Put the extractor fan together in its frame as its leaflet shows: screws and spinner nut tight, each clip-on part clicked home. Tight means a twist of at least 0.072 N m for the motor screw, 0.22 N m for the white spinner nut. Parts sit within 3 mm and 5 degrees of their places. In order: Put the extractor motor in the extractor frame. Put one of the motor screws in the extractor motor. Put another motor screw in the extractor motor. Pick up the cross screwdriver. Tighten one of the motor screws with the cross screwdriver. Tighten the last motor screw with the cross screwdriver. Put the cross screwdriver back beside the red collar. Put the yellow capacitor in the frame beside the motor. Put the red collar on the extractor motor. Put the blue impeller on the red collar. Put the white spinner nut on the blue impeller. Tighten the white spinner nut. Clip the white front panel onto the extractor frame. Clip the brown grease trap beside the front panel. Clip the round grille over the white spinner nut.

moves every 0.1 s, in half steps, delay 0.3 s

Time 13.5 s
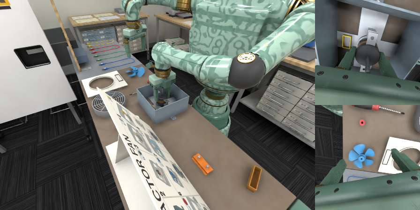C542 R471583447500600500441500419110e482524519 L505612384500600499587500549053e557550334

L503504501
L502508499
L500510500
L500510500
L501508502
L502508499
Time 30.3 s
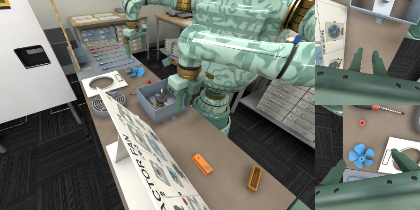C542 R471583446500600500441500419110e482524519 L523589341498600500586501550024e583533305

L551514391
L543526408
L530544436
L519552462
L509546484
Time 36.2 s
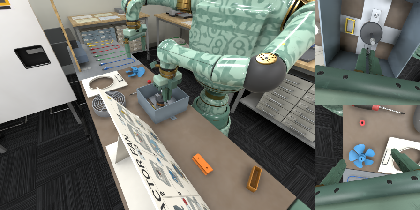C542 R471583447500600500441500419110e482525519 L510607376499600500586501551009e562547325

L502512499
L500510500
L500510500
L500512500
L500508500
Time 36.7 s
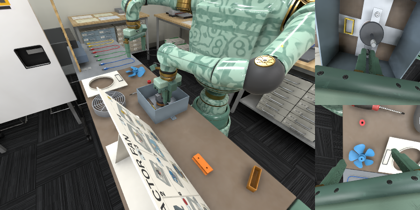C542 R471583447500600500441500419110e482525519 L510610376500600500586500550009e562548326

hold
hold
R500500500500500500460 L502500499501500502512
R500500500500500500460
R502498499500500500460 L500500500500500500500
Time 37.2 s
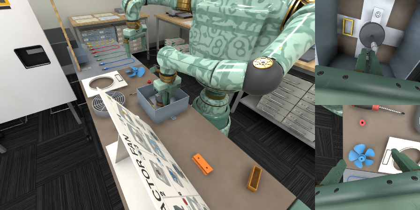C542 R471583447500600500441500419110e482525519 L510612376500600500586500551009e562550326

R503498501500500500482
hold
hold
R504500494500496500500 L503492501
R516506476500480500500 L501472502
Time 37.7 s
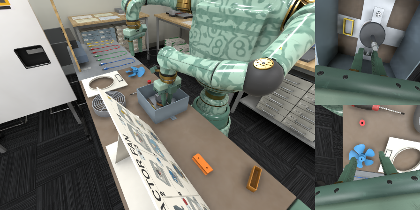C542 R472583446500600500441500419054e482525519 L510613376499600500586501551021e562550326

R530510458500462500500 L500448500
R539512446500444500500 L502422495
R541512441500434500500 L509408486e504450477
R542514442500430500500 L526412462
R540518445500428500500 L541426436
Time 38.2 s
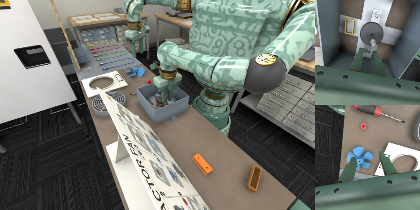C542 R475584442500600500453500412054e479524514 L510607376499600500586501550021e562546325

R537524447498428501500 L555450416
R535534452498432501500 L563470404501500497500
R527548461499438498500e475506439 L568482400
R519554473499450498500 L566484400
R509546486498472501500 L565486403
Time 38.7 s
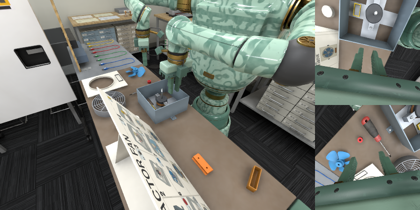C542 R485589427500600501514501401054e467522497 L518587364498600500586502550021e570534313

R505534496498490501500 L562484406e597484461
R503518501 L557486417e586490472
L549490429
R500498500 L540492443
L528492457
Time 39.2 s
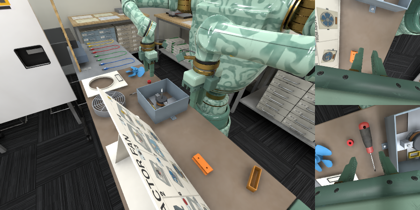C542 R489601421500600500548500412054e463526486 L534583339499600500587501550021e595529299

L516496476
hold
hold
hold
R500520496
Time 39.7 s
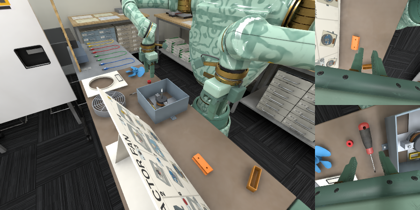C542 R489601421500600500548500412054e463526486 L542581325499600500587501550021e609527296

R500544494500498500500
R498564494
R499570496
R500566500
R501554502
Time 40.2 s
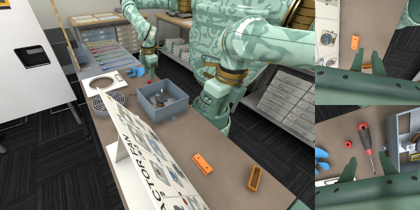C542 R489606420500600500548500412054e463528484 L543581325500600500587500550021e609527296

R501540502
R500528500
R500514500
hold
hold
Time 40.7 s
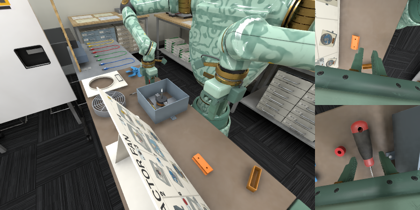C542 R489621420500600500549500413054e463536480 L542581325500600500587500550021e609527296

hold
hold
R500500500500500500460 L500498500500500500540
R500500500500500500460
R500500500500500500464
hold
